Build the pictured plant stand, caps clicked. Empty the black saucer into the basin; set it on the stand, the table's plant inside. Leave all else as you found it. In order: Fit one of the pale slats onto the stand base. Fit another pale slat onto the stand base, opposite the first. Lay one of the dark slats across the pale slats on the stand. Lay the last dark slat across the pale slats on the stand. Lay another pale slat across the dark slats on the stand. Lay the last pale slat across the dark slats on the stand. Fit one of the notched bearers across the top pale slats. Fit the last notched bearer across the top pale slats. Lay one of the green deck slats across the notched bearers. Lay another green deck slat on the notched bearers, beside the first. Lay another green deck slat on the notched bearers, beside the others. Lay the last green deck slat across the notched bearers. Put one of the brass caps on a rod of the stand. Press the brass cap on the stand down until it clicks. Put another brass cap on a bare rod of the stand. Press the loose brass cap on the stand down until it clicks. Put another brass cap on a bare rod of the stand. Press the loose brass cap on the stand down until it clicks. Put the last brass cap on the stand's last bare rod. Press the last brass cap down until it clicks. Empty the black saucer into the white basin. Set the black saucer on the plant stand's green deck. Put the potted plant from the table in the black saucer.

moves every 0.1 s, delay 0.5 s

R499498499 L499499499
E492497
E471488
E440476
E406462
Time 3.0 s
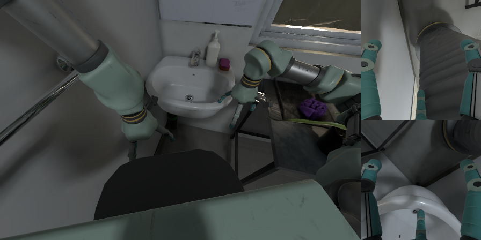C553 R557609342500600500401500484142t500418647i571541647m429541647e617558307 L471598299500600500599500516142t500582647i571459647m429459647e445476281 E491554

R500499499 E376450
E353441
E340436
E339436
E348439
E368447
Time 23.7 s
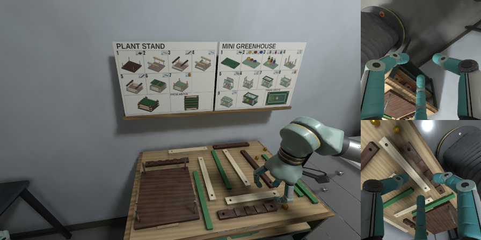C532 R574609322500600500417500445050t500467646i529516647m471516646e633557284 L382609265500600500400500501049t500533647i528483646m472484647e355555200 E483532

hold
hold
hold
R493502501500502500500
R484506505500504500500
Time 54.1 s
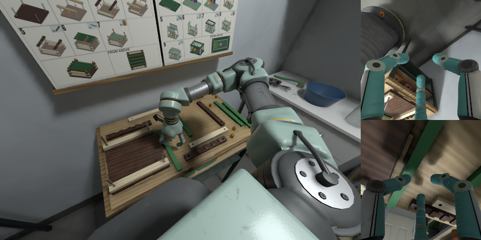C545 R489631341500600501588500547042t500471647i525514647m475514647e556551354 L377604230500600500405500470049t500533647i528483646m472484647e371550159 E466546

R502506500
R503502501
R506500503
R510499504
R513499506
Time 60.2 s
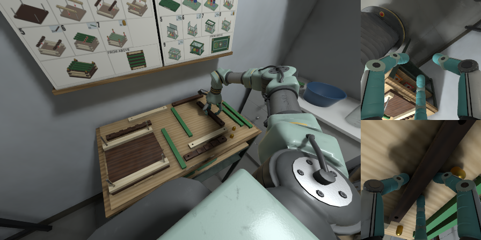C545 R547639404500600501586500551050t500467647i529516647m471516647e580555346 L377604230500600500405500470049t500533647i528483646m472484647e371550159 E466546

Rt500501500i495497500m504498500
Rt500499501i501500501
Rm501498501
Rt500505498i495496498m504497498
Rt500515494i483489491m515490492
Rt500523490i473484484m524485485
Rt500525489i476484485m523484485
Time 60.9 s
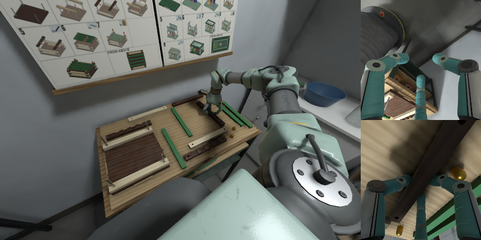C545 R547639404500600501586500551035t500472646i520513645m479513645e580555346 L377604230500600500405500470049t500533647i528483646m472484647e371550159 E466546

R500492499t500527488i485485490m515485490
R500482498t500524489i495485495m506486495
R492473493t500522490i490487492m509488493
R478467483t500521492i492488493m507489494
R463469472t500519493i494489495m505490495
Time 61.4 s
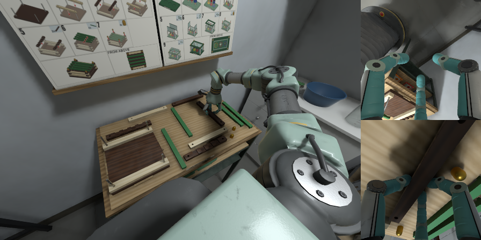C545 R547639404500600501586500551024t500472646i512511643m488511643e580555346 L377604230500600500405500470049t500533647i528483646m472484647e371550159 E466546

R453473464499500500500t500518493i495490495m504491496
R448479460499501501500t500517494i497491497m503491497
R445482459t500515494i498492497m501492498
R445483459i499492498m501493498e481488508
R445483458499500501500t500514495i500492498m500493498e476489510
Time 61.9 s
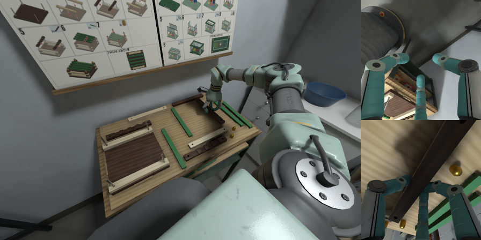C545 R545633403500600501586500551019t500473646i506511641m493511641e582552345 L377604230500600500405500470049t500533647i528483646m472484647e371550159 E466546

R445483458t500513495i500493498
R445483458499500501500m499494499
R445483459i500493499
R446483459499501501500t500514495i500493498m500493499
R446483459i499492498m501493498
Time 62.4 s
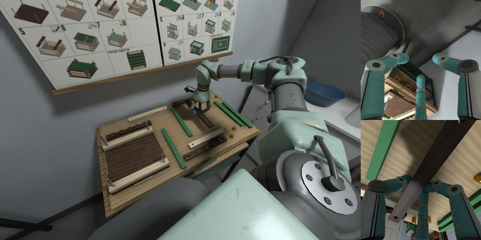C545 R523624387499600500586501550020t500472647i506511642m493511642e579547347 L377604230500600500405500470049t500533647i528483646m472484647e371550159 E466546

R446483459499501502500
R445484459
R445485458
R445488458499500501500
R445491458
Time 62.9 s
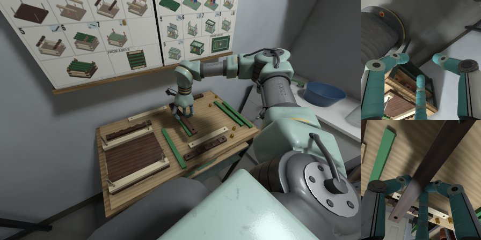C545 R500617370498600500586502550020t500472647i507511642m492511642e567543351 L377604230500600500405500470049t500533647i528483646m472484647e371550159 E466546

R445494458499501501500
R445497458
R445498458499501502500
R445498458
R445498458
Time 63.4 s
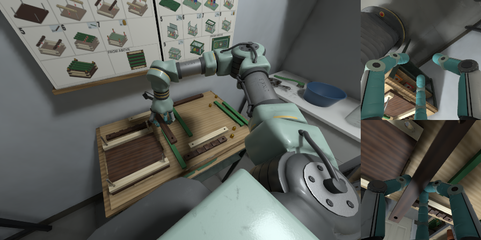C545 R477611353497600499587503550020t500472647i507511642m493511641e548540354 L377604230500600500405500470049t500533647i528483646m472484647e371550159 E466546

R445498458
R446498459500500502500
R447498460
R454499465
R466501473499501501500
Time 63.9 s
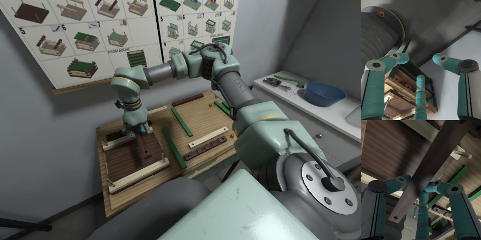C545 R453610336496600498587505548020t500472647i507511642m493511641e524541353 L377604230500600500405500470049t500533647i528483646m472484647e371550159 E466546

R480502483
R491501492
R498499497500500501500
hold
hold
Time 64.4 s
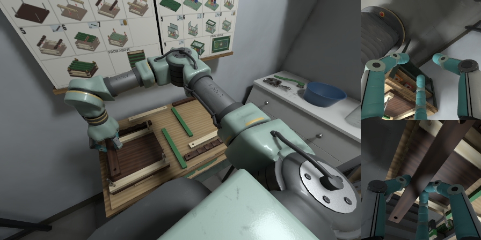C545 R430610319494600498587506548020t500472647i507511642m493511641e499542344 L377604230500600500405500470049t500533647i528483646m472484647e371550160 E466546

hold
hold
hold
R502499500
R503499501
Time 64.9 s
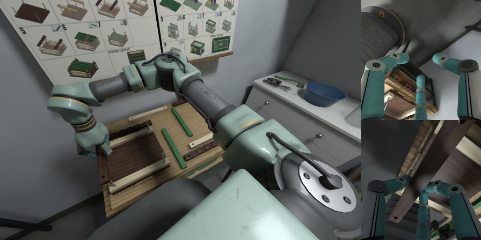C545 R424611315494600497588507548020t500472647i507511642m493511641e494543341 L377604230500600500405500470049t500533647i528483646m472484647e371549160 E466546

hold
hold
hold
hold
R502499500
R502502500
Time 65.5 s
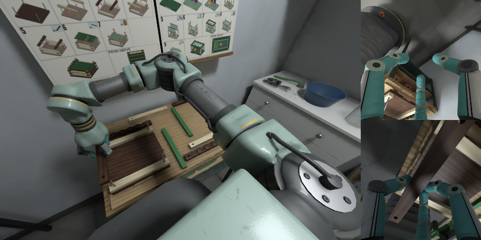C545 R424611315494600497588507548020t500472647i507511642m493511641e494543341 L377604230500600500405501470049t500533647i528483646m472484647e371550160 E466546

R502504501500500501500
R502505501
R501505501
R501505501
R501506500
R502506500
R502506499
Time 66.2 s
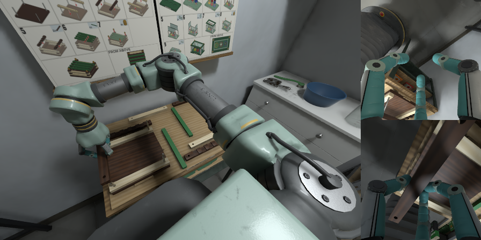C545 R425612315493600497588507548020t500472647i507511642m493511641e494543342 L377604230500600500405500470049t500533647i528483646m472484647e371550160 E466546

R502505499
R502504499
hold
hold
hold
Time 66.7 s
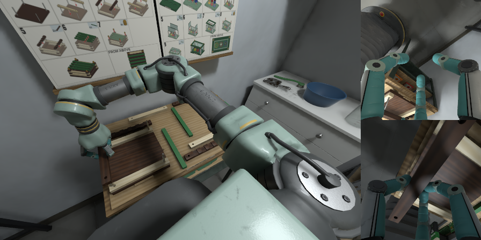C545 R425615316493600497587508548020t500472647i507511642m493511641e494545342 L377604230500600500405500470049t500533647i528483646m472484647e371550160 E466546

hold
R502506500
R502513500
R502522500
R501525499501500501500
R501525499
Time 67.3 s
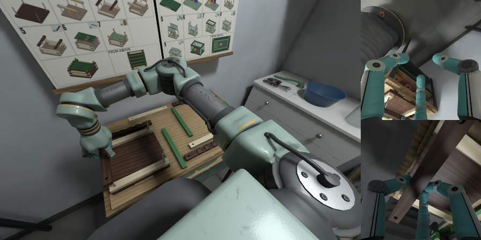C545 R425617315493600497587508548020t500472647i507511642m493511641e494547342 L377604230500600500405500470049t500533647i528483646m472484647e371550160 E466546

R501523499
R501518500
R502513500
hold
hold
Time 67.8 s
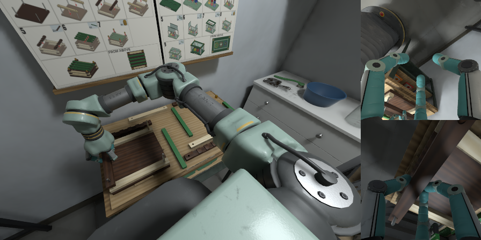C545 R425624315493600497588508548020t500472647i507511642m493511641e494551342 L377604230500600500405500470049t500533647i528483646m472484647e371550160 E466546

hold
Ri499493498m500493499
R501500500t500509496i504496500m495496501
Rt500501499i514501504m486501504
Rt500495500i521505505m480505505
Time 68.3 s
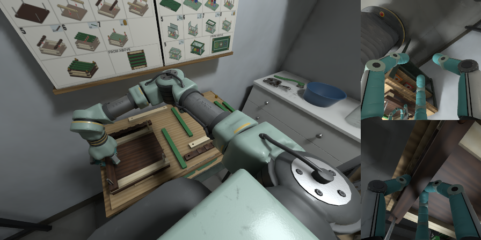C545 R425630316492600498587508548020t500472647i507511642m493511641e493556342 L377604230500600500405500470049t500533647i528483646m472484647e371550160 E466546

Rt500495500i520508505m481507505
Rt500495500i517505503m484505503
Rt500498500i507502501m494502501
R502498499i502499500m499500500
R502497499i498499499
R502491499t500501500
R502485500
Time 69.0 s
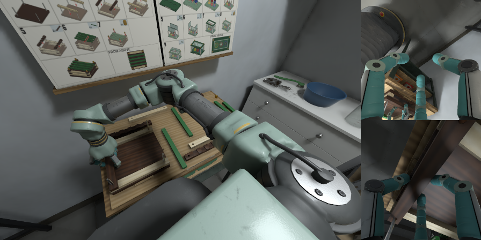C545 R425631316492600498587508548046t500468647i526516646m474516647e493556342 L377604230500600500405500470049t500533647i528483646m472484647e371550160 E466546

R503478502
R507474507500502501500
R517474520499508501500
R529475534499514502500
R537477544499518503500
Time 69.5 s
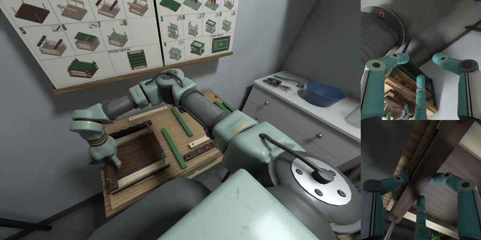C545 R425630315492600498587508548051t500467647i529516646m471517647e493556342 L377604230500600500405500470049t500533647i528483646m472484647e371550160 E466546

R541477549499519503500
R542477550498519503500
R542479550498520503500
R542483550499520503500
R542487551500520503500
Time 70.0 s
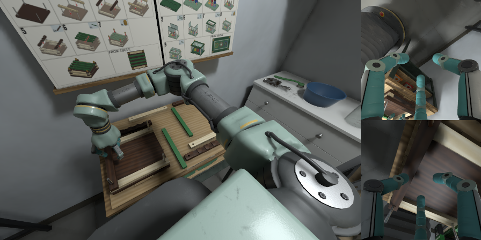C545 R430620323491600498592509539050t500467647i529516646m471517647e500549346 L377604230501600500405501470049t500533647i528483646m472484647e372550160 E466546

R543493552500520503500
R544498553500521504500
R544503552500521504500
R543507552500521504500
R543511551501520503500
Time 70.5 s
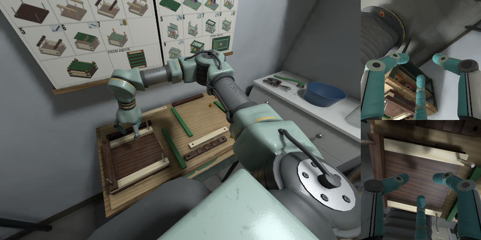C545 R447612344485599500598515511050t500467647i529516646m471517647e523546353 L377604230500600500405501470049t500533647i528483646m472484647e371550159 E466546

R542514551501520503500
R542516550502520503500
R542517550502520503500
R542517551503520503500
R542517550503520503500
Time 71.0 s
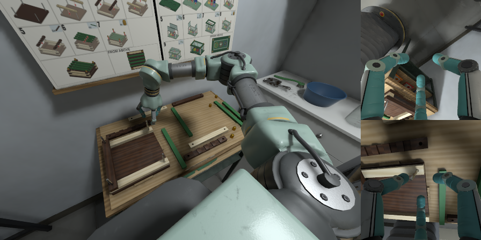C545 R464612366481598504596520482050t500467647i529516646m471517647e544547355 L377604230500600500405500470049t500533647i528483646m472484647e371550159 E466546

R541516550503520503500
R541516550502520503500
R541517550502520503500
R541517550502520503500
R541517550503520503500
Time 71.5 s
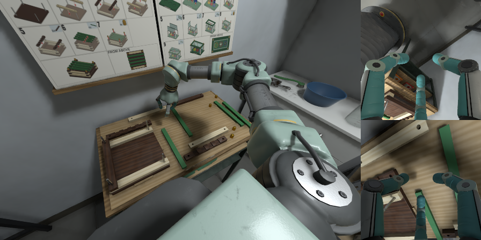C545 R481620388479597513586525456050t500467647i529516646m471517647e557553354 L377604230500600500405500470049t500533647i528483646m472484647e371550159 E466546

R541516550503520503500
R540516548503520503500
R538515545502519502500
R531512537502516502500
R523508527501511501500
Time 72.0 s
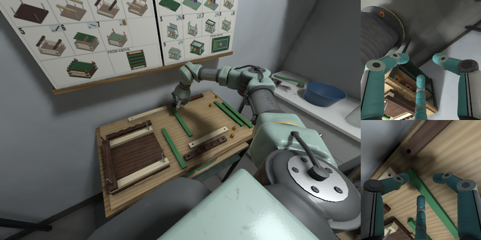C545 R498627409480596521569529434050t500467647i529516646m471517647e563558352 L377604230500600500405500470049t500533647i528483646m472484647e371550159 E466546

R513504515501506501500
hold
R502499500501501500500
hold
hold
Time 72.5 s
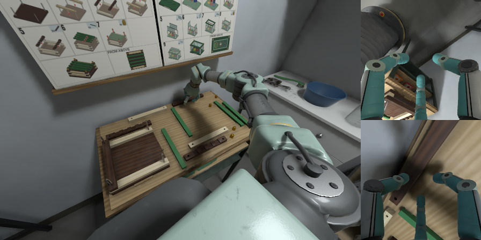C545 R513634429483594529548533419050t500467647i529516646m471517647e560564352 L377604230500600500405500470049t500533647i528483646m472484647e371550159 E466546

hold
Rt500483500i494497502m506496502
Ri489494498m512493497
Rt500485500i489494498m512493497
Ri487493496m513492495
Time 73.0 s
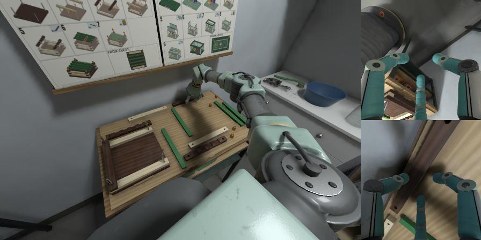C545 R515635432484594530544534417050t500467647i529516646m471517647e558565353 L377604229500600500405500470049t500533647i528483646m472484647e371550159 E466546

Ri489494496m511494496
Ri490494496m510494496
Ri490494496m510494496
Ri491494496m509494496
Ri491495496m509495496
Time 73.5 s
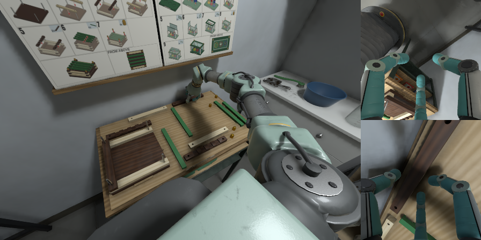C545 R515635432484594530544534417046t500451647i519511645m482511645e558565353 L377604230500600500405500470049t500533647i528483646m472484647e371550159 E466546

Ri491495496m510495496
Ri490496495m510496495
Ri489496495
hold
hold
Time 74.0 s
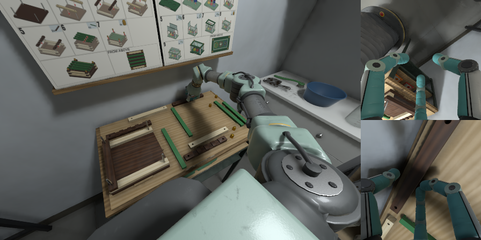C545 R515635432484594530544534417027t500450647i507503641m494502641e558565353 L377604230500600500405500470049t500533647i528483646m472484647e371550159 E466546

hold
hold
R500498498
hold
hold
R500498499
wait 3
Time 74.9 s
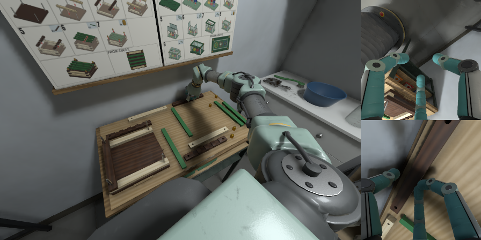C545 R515635431484594530544534417025t500450647i505499641m494498641e558565353 L377604230500600500405500470049t500533647i528483646m472484647e371550159 E466546

R501505498
R501511497
R502516497
R501516497
R501511498
R500505498501500500500
hold
R501499498
